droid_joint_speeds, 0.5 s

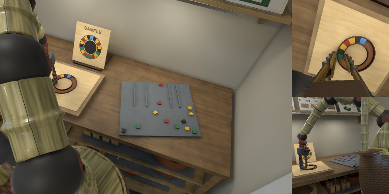R joints -54 49 23 70 1 37 19, 438 562 941, 0 1 -100, 57 -82 -1, 32. Torso joints 415. Base. Camera -10 -185 1768, 60 24 -76, 49 -86 11

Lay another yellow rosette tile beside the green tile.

[0.03, -0.08, 0.03, 0.08, 0.00, -0.04, 0.03, 0.76, 0.000, 0.000, 0.000, 0.000]
